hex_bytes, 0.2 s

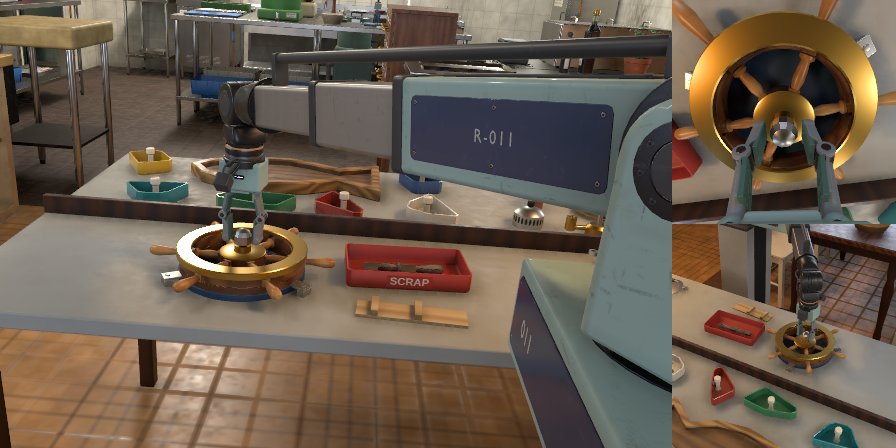R -136 424 1040, 0 100 0, -98 0 18, 41. Base. Camera 500, 2 36 93, 100 -7 0

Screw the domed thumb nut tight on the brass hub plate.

800800800800800800D6E800800800
